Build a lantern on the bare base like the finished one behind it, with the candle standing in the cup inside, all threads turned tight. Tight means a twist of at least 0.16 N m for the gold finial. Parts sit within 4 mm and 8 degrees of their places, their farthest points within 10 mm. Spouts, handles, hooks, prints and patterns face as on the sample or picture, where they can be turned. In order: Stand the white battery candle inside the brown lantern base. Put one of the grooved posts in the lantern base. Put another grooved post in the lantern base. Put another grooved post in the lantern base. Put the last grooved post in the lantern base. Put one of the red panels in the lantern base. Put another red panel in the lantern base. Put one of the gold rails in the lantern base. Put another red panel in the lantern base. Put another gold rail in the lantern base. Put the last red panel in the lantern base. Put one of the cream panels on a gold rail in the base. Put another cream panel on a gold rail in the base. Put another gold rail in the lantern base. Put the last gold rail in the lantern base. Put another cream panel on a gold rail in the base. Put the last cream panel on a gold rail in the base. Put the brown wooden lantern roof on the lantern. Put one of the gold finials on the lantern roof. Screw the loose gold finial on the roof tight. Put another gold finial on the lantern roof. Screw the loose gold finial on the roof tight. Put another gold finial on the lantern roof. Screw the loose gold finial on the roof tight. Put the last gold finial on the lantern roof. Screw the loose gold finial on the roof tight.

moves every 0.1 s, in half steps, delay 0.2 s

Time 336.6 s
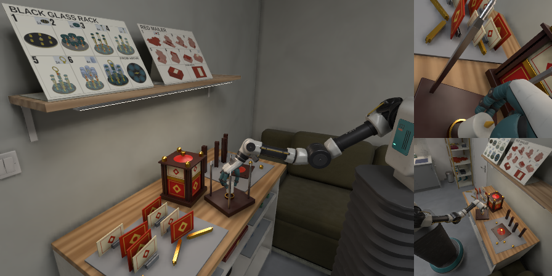C519 R531656513500600500405500469034t516522625i524571626m506572624r490540565l478540558e628604495

hold
hold
hold
R499498496505500505500
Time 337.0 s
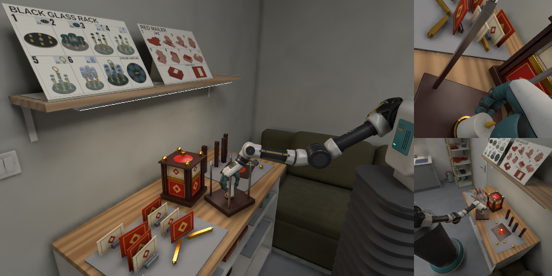C519 R532658513500600500405500469034t516522625i524571626m506573625r490540565l478540558e629605495

R497502495510500508500
R498510494510500506500
R501514496
R504516499
R502512499
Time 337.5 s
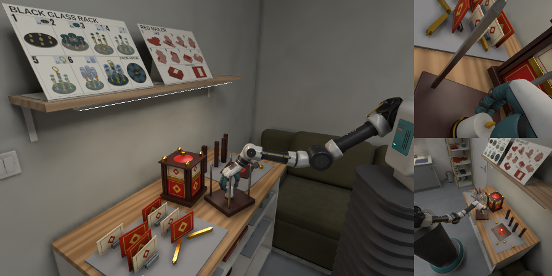C519 R531660512497600505405498469034t516522625i524571626m506573626r490540565l478540558e629606493

R502504499
hold
hold
Rt500501500
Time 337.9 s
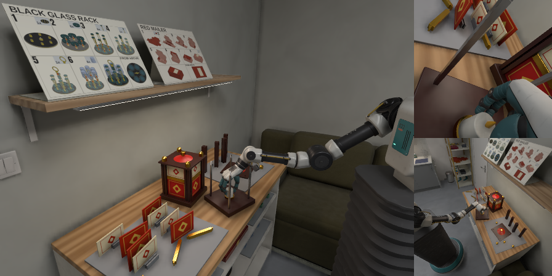C519 R531662512497600505405498469034t516522625i524571626m506572626r490540565l478540558e629606493

R501496498t500499500i500499500
Rt500498500i500502500m500502500
R501492498t500495500i500505500m500505500
R502484499t500493500i500509500m500507500
R503470497i500506500m500504500r500500501l500500501
R503448497t500497500
R501424498
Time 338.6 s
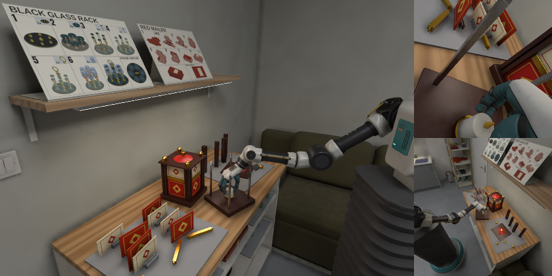C519 R531660512497600505405498469048t515515625i524579626m506579626r490540565l478540559e630606493

R499400498
R500386500l501499500
R501380498
R504380501t500503499i500498499m500499499
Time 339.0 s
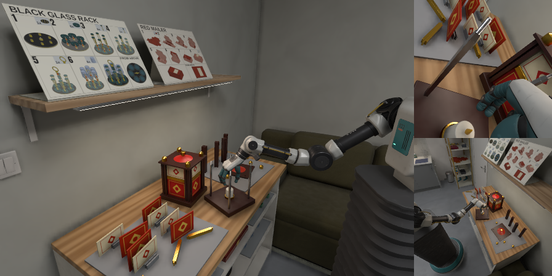C519 R531643512496600505405498469049t515514625i524579626m506579626r490540566l479539559e629606494

R509388516500508500500t500508499i499496499m500497499r500500499
R515400540499518498500t499503500i500497500m500498500r499500500
R524426568498524499500t500506499i500496500m500497500r500500499
R533448591498528499500t500498500i500500501m500499500r500500501
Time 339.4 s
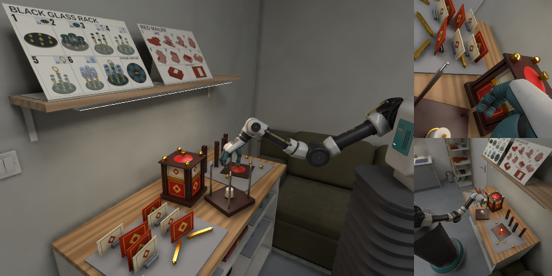C519 R532621516497600505403498475041t515520624i524576625m506576625r490540565l479539559e626601496

R539470606498530499500t500498500i500501500
R540478609498530499500
R540488609500530500500
R539492608500530500500
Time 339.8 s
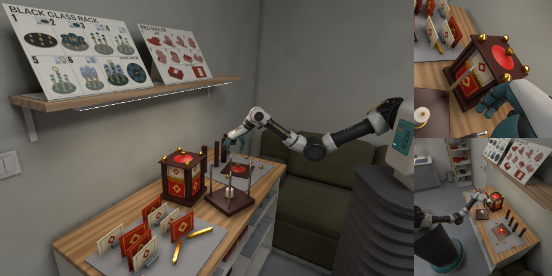C519 R539614536499600504400499494042t515518624i524576626m506575625r490540566l479539559e629600509

R541500607498530501500
R541504607498530501500
R539514606498530499500
R538520602500530500500
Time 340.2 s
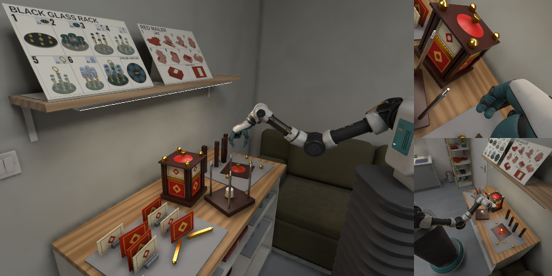C519 R547614558499600503401499515042t515518624i524576626m506575625r490540566l479539559e636599521

R533532586500528500500
R526538567500524500500
R517534541500516500500
R509524518500510500500
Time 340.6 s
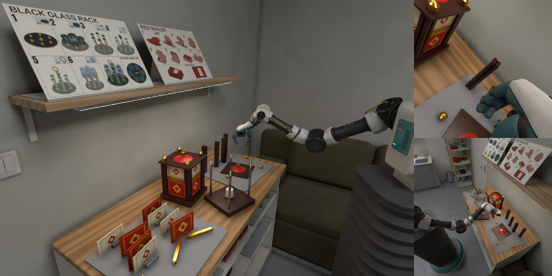C519 R554621576500600501406499533042t515518624i524576626m506575625r490540566l479539559e641598528

R505512503
hold
hold
hold
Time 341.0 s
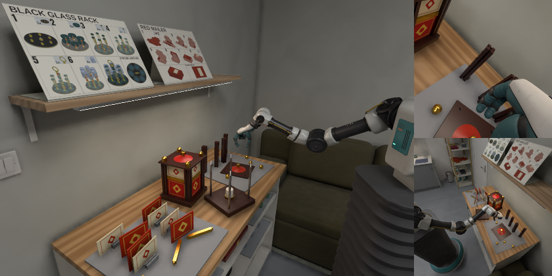C519 R555625579500600501407500538042t515518624i524576626m506575625r490540566l479539559e642599529

hold
B505497504
B513493511
B523488519
B531483525
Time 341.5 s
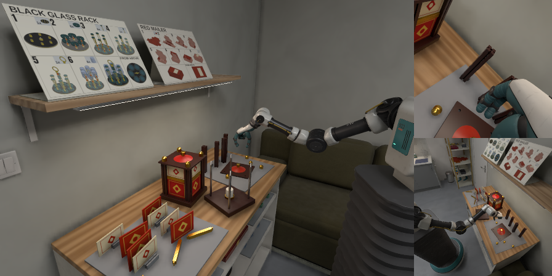C519 R552624578500600502407499536042t515518624i524576626m506575625r490540566l479539559e639599530

B537480529
R494502500 B540478532
B541478533
B540479532
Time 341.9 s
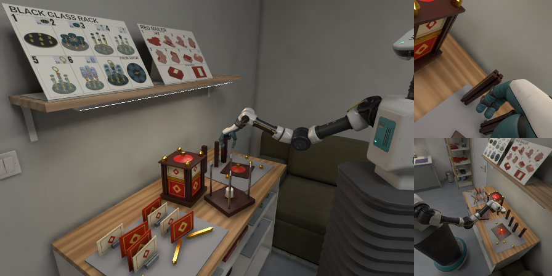C519 R520625576500600501404500527042t515518624i524576626m506575625r490540566l479539559e617598535

B535481529
B529485524
B521489518
B512493510
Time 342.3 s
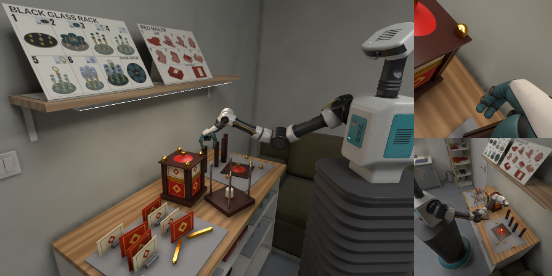C519 R498625572500600501402500520042t515518624i524576626m506575625r490540566l479539559e594599539

hold
hold
hold
hold
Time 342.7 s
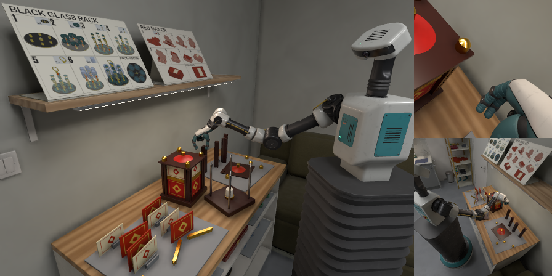C519 R494624571500600501402500518042t515518624i524576626m506575625r490540566l479539559e590599540

hold
hold
hold
hold
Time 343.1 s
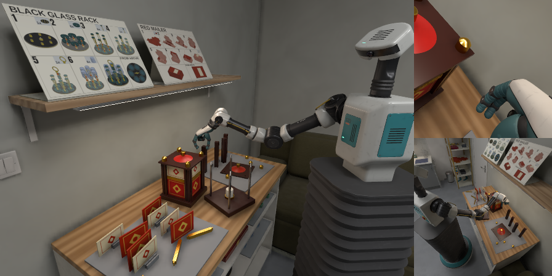C519 R493625571500600501402500518042t515518624i524576626m506575625r490540566l479539559e589599539

hold
R504488501500502500500
R504482507500506500500
R505476528500510500500
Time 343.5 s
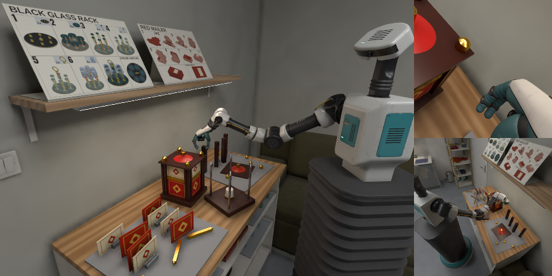C519 R494624571500600501402500518042t515518624i524576626m506575625r490540566l479539559e590599540

R509478547500514500500
R513486571498520501500
R516496583498522501500
R514510577500522500500
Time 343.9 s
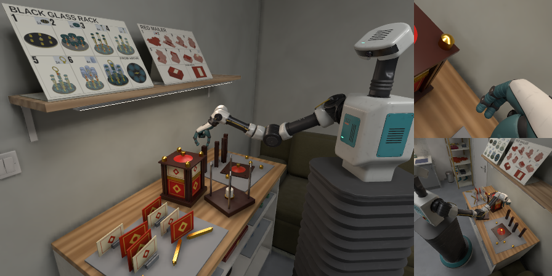C519 R495621580500600501404500527042t515518624i524576626m506575625r490540566l479539559e589595543

R512518561500518500500
R509520535500512500500
R507514517501508502500
R503508503
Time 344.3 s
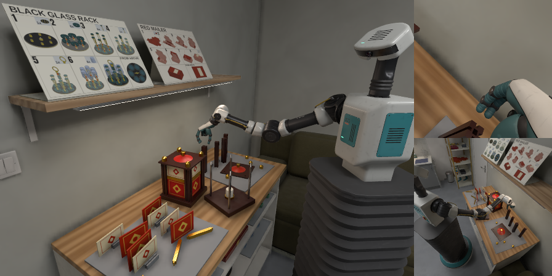C519 R497625593500600500408501539042t515518624i524576626m506575625r490540566l479539559e589591546

hold
hold
hold
R503502497t500503500i500498500
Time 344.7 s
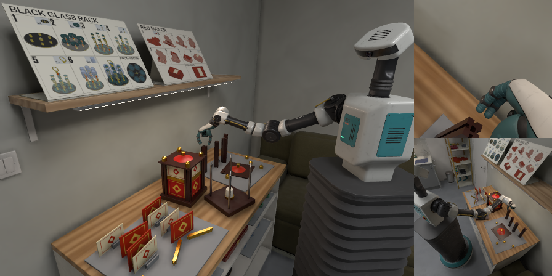C519 R497626593500600500409500541042t515518624i524576626m506575625r490540566l479539559e589592546

R501512498t501511498i499494499m500496499r500500498l500501499
R501526498t500504500i500498500m500499500r500500499l500501500
R501536498t501511498i499494499m500494499r500500498l500500499
R503534497502500499500t500500501i500499500m500500501r500500501l500500501
R503522497t500507499i500495500m500496500r500500499l500500499
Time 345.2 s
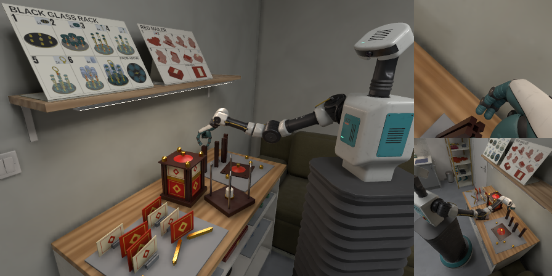C519 R497630594500600500409500541033t516525624i523572625m506573624r490540565l479539559e589593546

R503508497t499495501i501492501m500492501r500500501l500500501
R503502497500500500500i500489501m500489501
Rt500500501i500500499m500501500
Rt501515497i499500498m500501498r500500499l500500499
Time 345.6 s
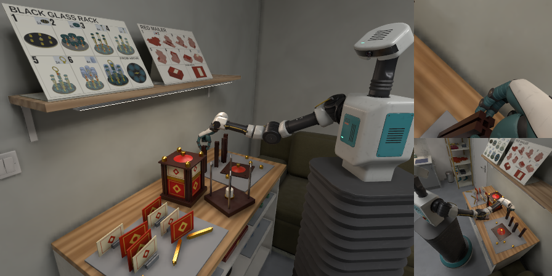C519 R497635594500600501409500541026t515526624i524566626m506567625r490540565l479539559e589594545

Rt503526492i499497497m500498497r500500497l501500497
Rt503526491i499491497m499490496
Rt502521493i499488497m499488496r500500497l501501497
Ri498486496m499486495r500500497
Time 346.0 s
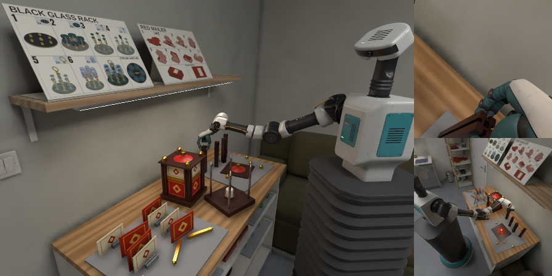C519 R497636593500600500409500541023t516531623i524568625m507569625r490540564l479539558e589594545

Rt502521493l500500498
R506492498m500488496r500500497l500500498
hold
Ri499488497m500489496r500501497l500501498
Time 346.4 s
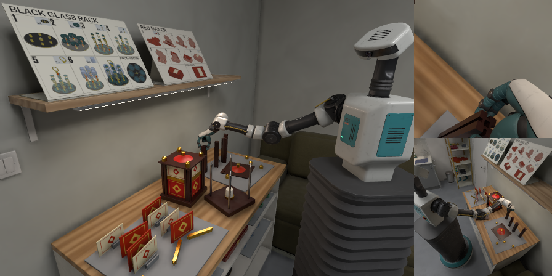C519 R497636593500600500409500541022t515530624i523567625m506567625r491540561l479540555e589594545

hold
hold
R503484497t502523492r499501499l500501498
R503468495500498500500
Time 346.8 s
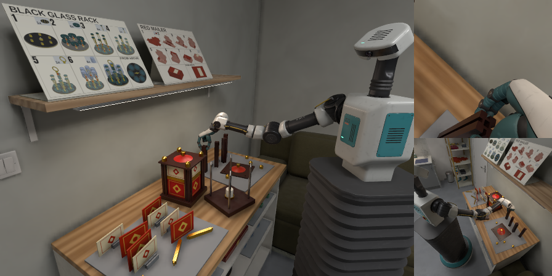C519 R497635594500600500409500541022t515530624i524567625m507567625r491541558l479541553e589594545

R509444487500492500500
R517426477500484500500r500501499
R530412457500472500500
R542408441500464500500
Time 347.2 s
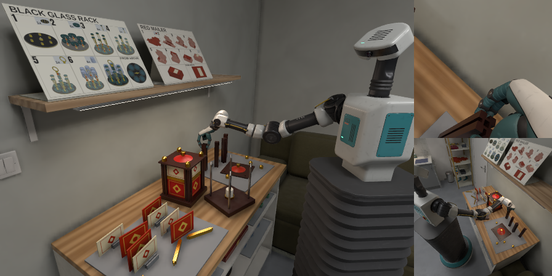C519 R498629592500600501407500538022t515530624i524567625m507567625r490541557l478542551e591594547

R551408428500458500500
R552410424500456500500
R552412422498456501500
R552414422498456499500
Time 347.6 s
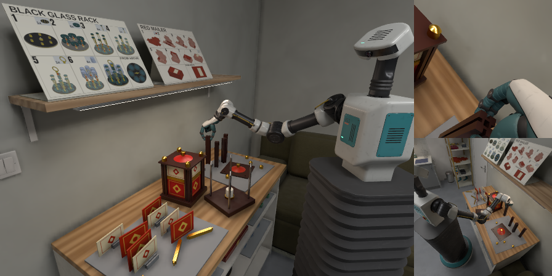C519 R505611581499600501401499514022t515530624i524567625m507567625r490542556l478542551e600595555

R553416421498458499500
R553418420498458499500
R555420419498456501500
R555420419498456501500
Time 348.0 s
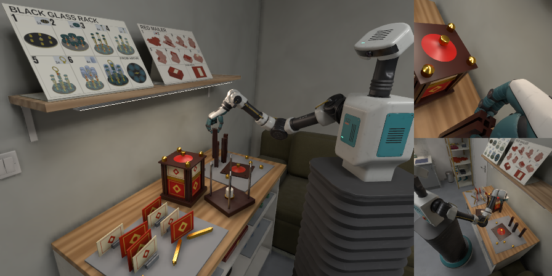C519 R515595566499600501401499485022t515530624i524567625m507567625r490542556l478542551e605591562

R558424416498456501500
R558428414498458499500
R554442417498462499500
R546460425498466499500
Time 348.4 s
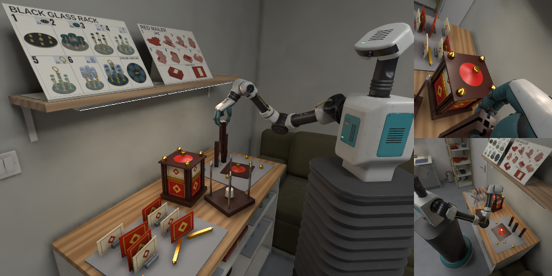C519 R525581550498600501410499457022t515530624i524567625m507567625r490542556l478542551e606585567

R532484448500474500500
R519504470498484501500
R509508487498492499500
hold
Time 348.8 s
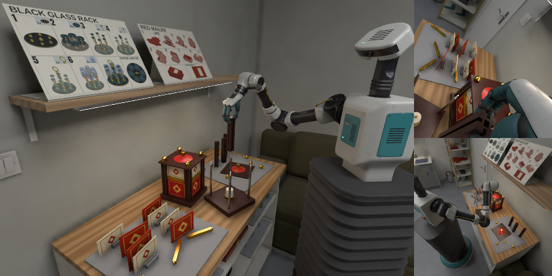C519 R533575538498600501421499439022t515530624i524567625m507567625r490542556l478542551e607584568

hold
hold
hold
hold
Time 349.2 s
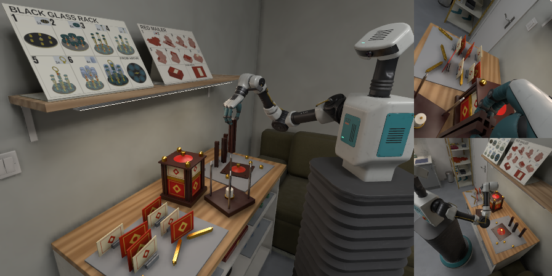C519 R534577537499600499422499437022t515530624i524567625m507567625r490542556l478542551e607583568

R497498497
hold
hold
hold
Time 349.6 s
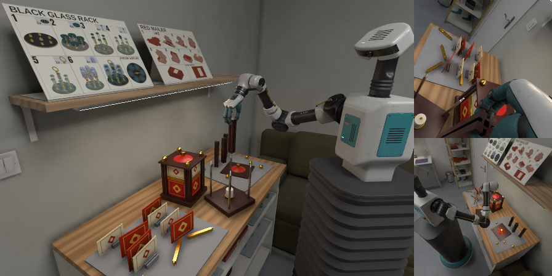C519 R533577537499600499422499438022t515530624i524567625m507567625r490542556l478542551e607584567

hold
R504504499
R504510499500502500500
R504516499
R501516498t503523491r500501500
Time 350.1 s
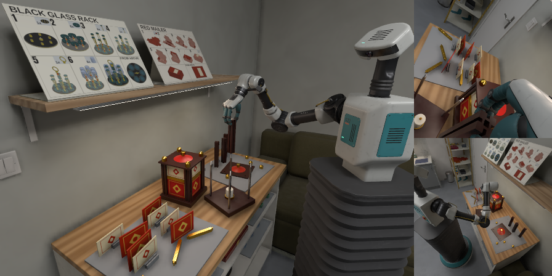C519 R534578537499600499422499438022t515530624i524567625m507567625r490542556l478542551e608584568

R501516498
R501514498
hold
R501506498500500500500
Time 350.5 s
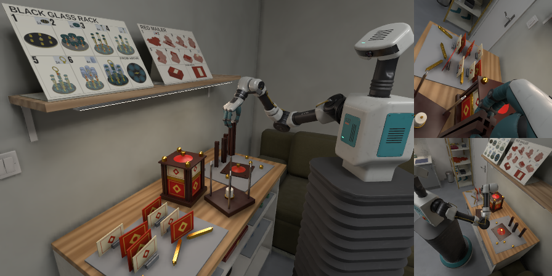C519 R534581537499600499421498438022t516530623i524567625m507567625r490543556l478542551e611584570

R499504498
hold
hold
R499514498t503528489i498485495m499487495
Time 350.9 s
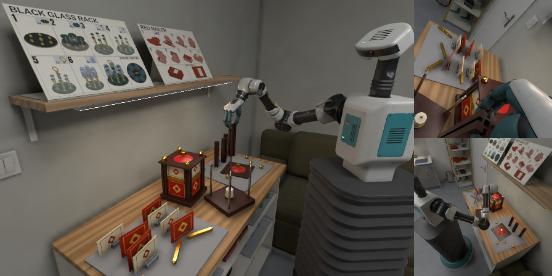C519 R534582537498600499421498438022t516530623i524567625m507567625r490543556l478542551e612584570

R499526498t504530488i498484495m499486495
R501544498
R501556498i498484495
R499562498
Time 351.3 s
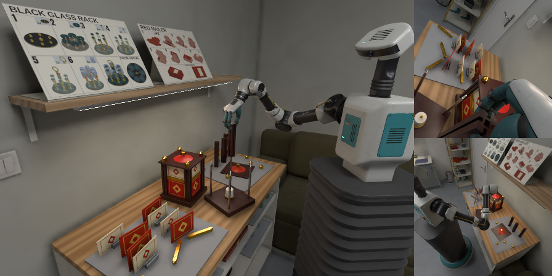C519 R534584537498600499421498438021t516530623i524567625m506567625r490543556l478542551e614585571

R499564498
R499566498
R499566498
R499566498
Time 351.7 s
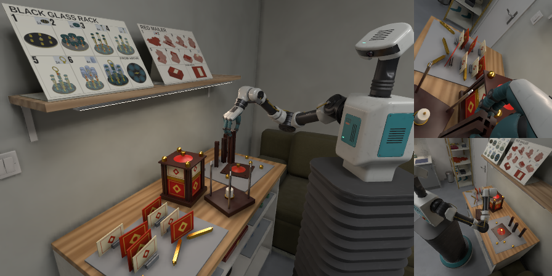C519 R534595537498600499421498438021t516530623i524567625m506567625r490543556l478542551e620587572

R499566498
R499566498
R499566498
R501566498
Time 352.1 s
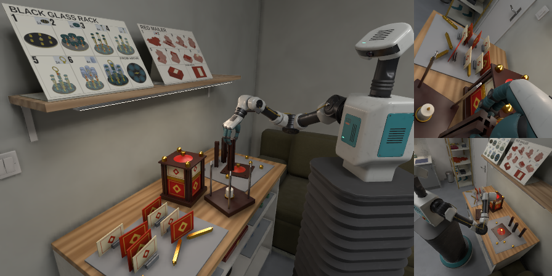C519 R534606537498600499421498438021t516530623i524567625m506567625r490543556l478542551e623591571

R501566498
R501566498
R499564498
R501558498
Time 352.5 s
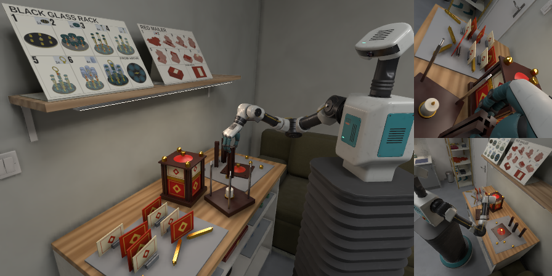C519 R534618537498600499421498438021t516530623i523567625m506567625r490543556l478542551e626597568

R501550498t503530487
R501542498
R501536498
R501530498
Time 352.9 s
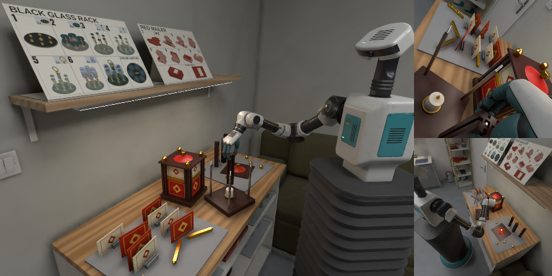C519 R534627537498600499421498438021t516530623i523567625m506567625r490543556l478542551e628602565

R501528498
hold
hold
R499512498
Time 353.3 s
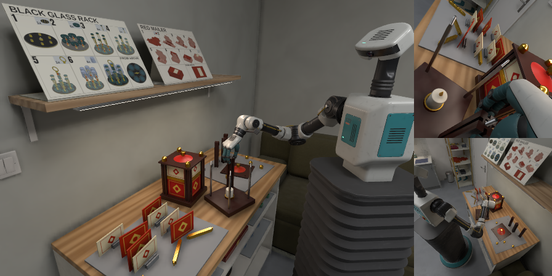C519 R534631537498600499421498438021t516530623i523567625m506567625r490543556l478542551e629604564

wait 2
R499508498
R499504498
R499502498499498498500
R499500498t502523492i499488497m500490497
R499498498t501508498i500496499m500496499
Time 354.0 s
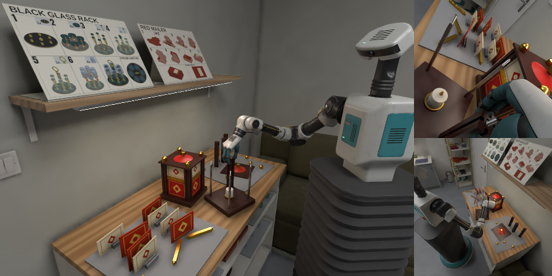C519 R534631537498600499421498438021t516530623i523567625m506567625r490543556l478542551e628604564

Rt500499500i500501500m500501500
Rt500497500i500503500m500503500
Rt500496500i500505500m500505500
R501498498t499492500i500507500m500507500r500499502l500499504
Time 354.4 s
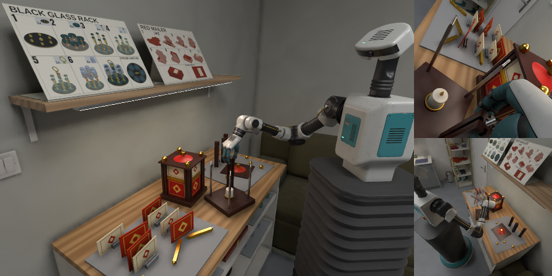C519 R534631537499600499422498438025t516528624i524568625m506568625r490543556l478542551e628604564

Ri500504500m500504500r500498506l500499503
Rt499495501i500501500m500501500r500499504l501498505
Rl500500503
Rr500500502l500500503
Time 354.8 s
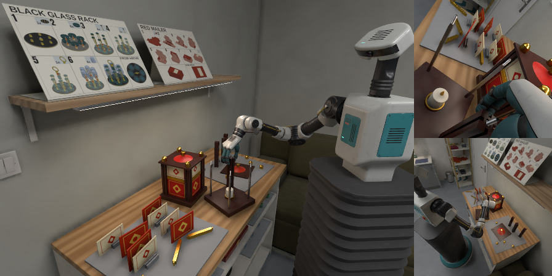C519 R534631537499600499422498438039t515520624i524574625m507574625r490541561l478540554e628604564

Rl500500503
Rr500500502l500500502
R501494498r500500502l500500501
R501484498r500500502l500499501
R501472498
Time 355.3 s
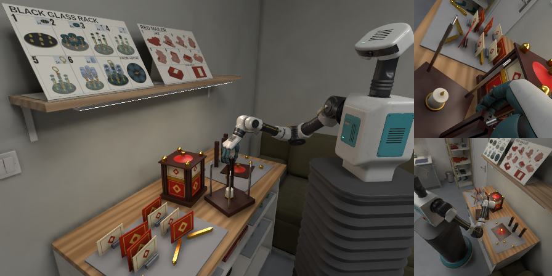C519 R534631537499600499422498438039t515519625i524574625m506574625r490541563l478540558e628604564

R499448498r500499502
R499426502500502500500t500498500i500502500m500502500l501500501
R490422534500514500500
R485436568502526499500t500499500
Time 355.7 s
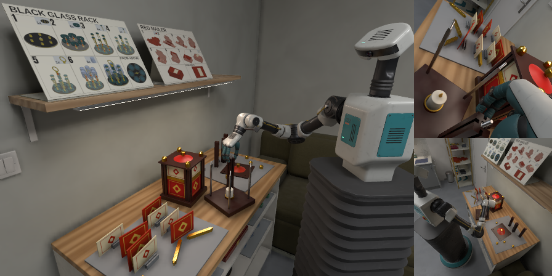C519 R534624537499600499422498438039t515519625i524574625m506574625r490541565l478539559e627598568

R478458597500534500500
R476480610500536500500
R473496615500536500500
R475504614502536499500
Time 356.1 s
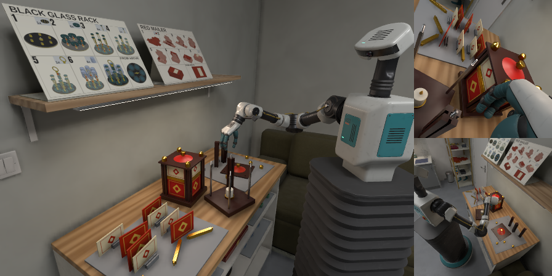C519 R531614552499600499412499452042t515518625i524576625m507576625r490540566l479539560e629584577

R474508613502534499500
R474512613502534499500
R472518613502536499500
R475520614502536499500
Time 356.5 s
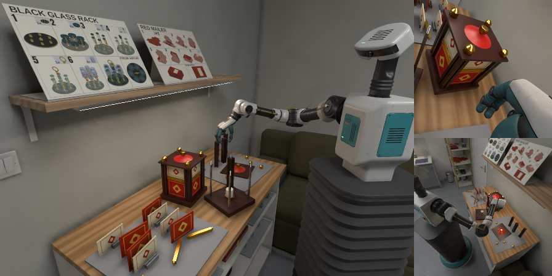C519 R526615575499600499403499475042t515518625i524576625m507576625r490540566l479539560e627583577

R474524613502536499500
R477526608502534499500
R478530595502532499500
R482528579502528499500
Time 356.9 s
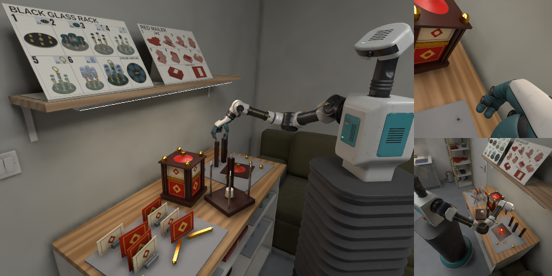C519 R521619599500600499400500499042t515518625i524576625m507576625r490540566l479539560e616588571

R487526553502520499500
R495518528504512501500
R500510508
hold
